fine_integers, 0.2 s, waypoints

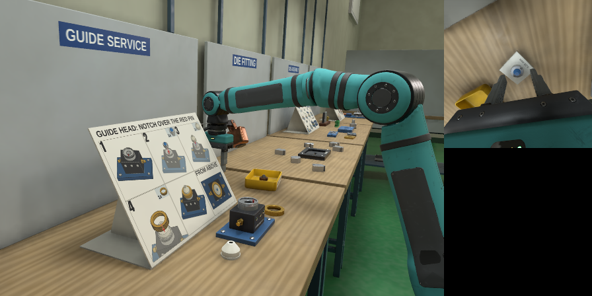R 814 3 63, 0 0 -100, 99 16 0, 50. Camera 5 847 368, 67 -72 -20, -73 -68 3
81388,348,6295,20367,23900,-2,5032

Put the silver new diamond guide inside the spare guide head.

81253,231,5122,20365,23901,-1,4432
